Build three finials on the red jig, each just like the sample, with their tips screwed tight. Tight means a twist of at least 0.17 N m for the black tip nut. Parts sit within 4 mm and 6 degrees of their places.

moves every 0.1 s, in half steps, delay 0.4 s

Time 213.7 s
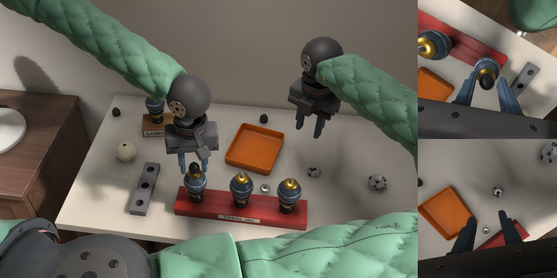C545 R559691446500600500576500435039e600620327 L490692417500600500400500491036e382592465

L498498499500388500500
L498496499500386500500e511492495
L498498499500388500500
L498496499502392500500e513492495
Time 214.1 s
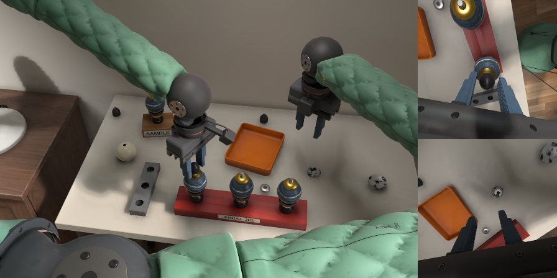C545 R559691446500600500576500435039e600620327 L490692417500600500437500422036e382589464

L498496499500390500500
L498496499500388500500e513492495
L498498499500388500500
L498498499500390498500e511494495
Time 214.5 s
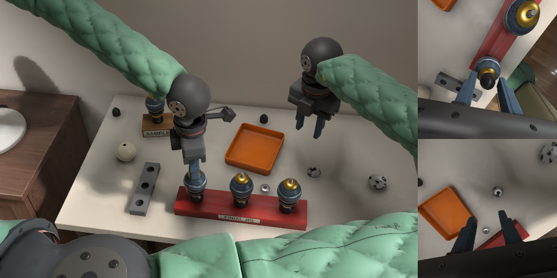C545 R559691446500600500576500435039e600620327 L489692417500600500524500403036e383586463

L498498499500390498500
L498496499500388500500e517488492
L497496497500388500500
L498496499500388500500e515488492
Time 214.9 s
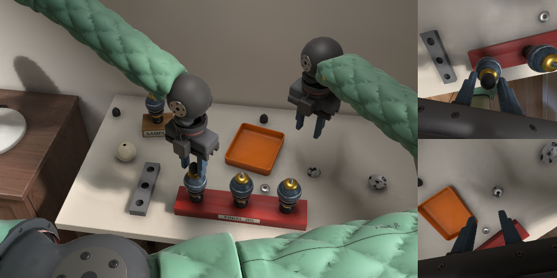C545 R559691446500600500576500435039e600620327 L489692417499600500586500450036e385582462

L496498499500396500500
L498498499500434500500
L497498497500476500500
L498496499
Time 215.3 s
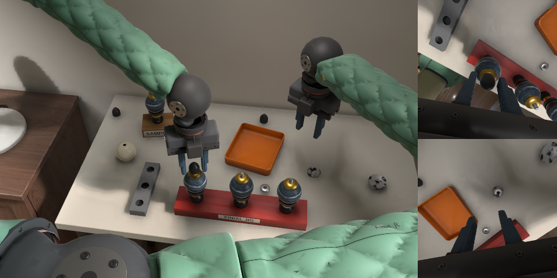C545 R559691446500600500576500435039e600620327 L490692417500600500596500527036e386578461

L498496499502500500478
hold
hold
hold
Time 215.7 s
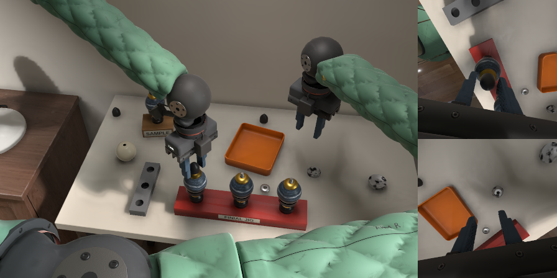C545 R559691446500600500576500435039e600620327 L489692417500600500572500570036e387576460

hold
hold
L498498499500542500500e503520505
L498498499500584500500
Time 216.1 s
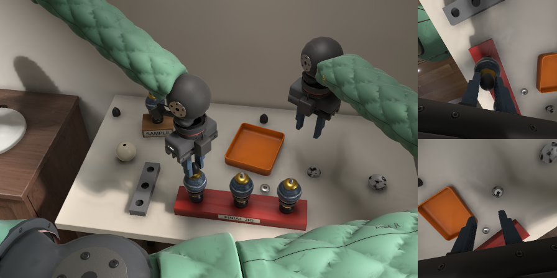C545 R559691446500600500576500435039e600620327 L489692417500600500571500570024e387575459

L498498499500604500500e497532511
L498498499498604500500
L498498499498604500500e497534511
L497498497500604500500
L497498497500604500500e498530509
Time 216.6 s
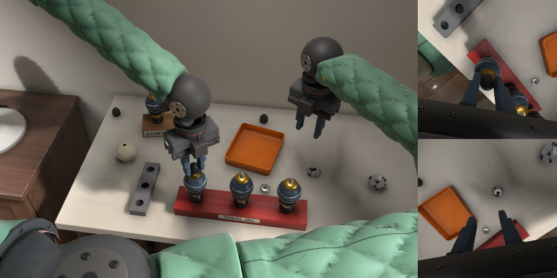C545 R559691446500600500576500435039e600620327 L490692417500600501589500546024e387577460

L497498497500602500500
L498498499500604500500e501526506
L498498499500606500500
L498498499500604500500e501526506
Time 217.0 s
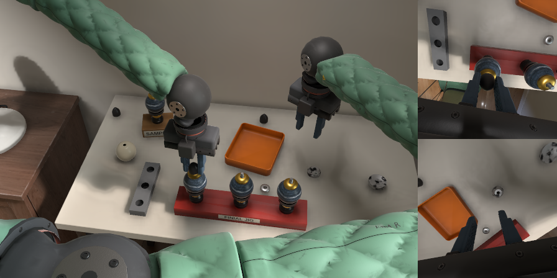C545 R559691446500600500576500435039e600620327 L490692417500600500596500473024e385581462

L495498497500604500500
L496498499500602500500e500528506
L498498499500602500500
L498498499500602502500e507520502
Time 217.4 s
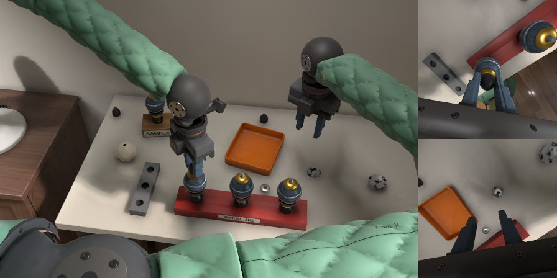C545 R559691446500600500576500435039e600620327 L490692417500600500543500410024e384585463

L498498499500606502500
L498498499500606500500e503520503
L496498499500604500500
L496498499500604500500e501522504
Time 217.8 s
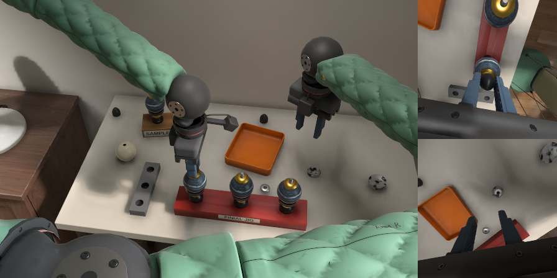C545 R559691446500600500576500435039e600620327 L490692417500600500471500404024e382588464

L498498499500602500500
L497498497500592500500e506516500
L497498497500582500500
L497498497500574500500
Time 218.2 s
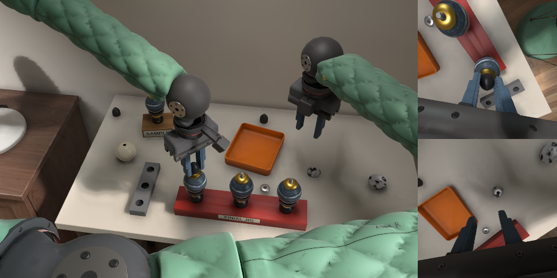C545 R559691446500600500576500435039e600620327 L489692417500600500413500450024e382590465

L497498497500572500500e503518503
L498498499500574500500
L496498499500576500500
L498498499500572500500e504512501
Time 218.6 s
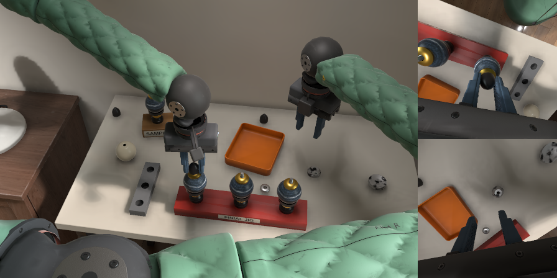C545 R559691446500600500576500435039e600620327 L490692417500600500400500506023e381592465

L498496499500568500500
L498496499500544500500
L498496499500518500500
hold
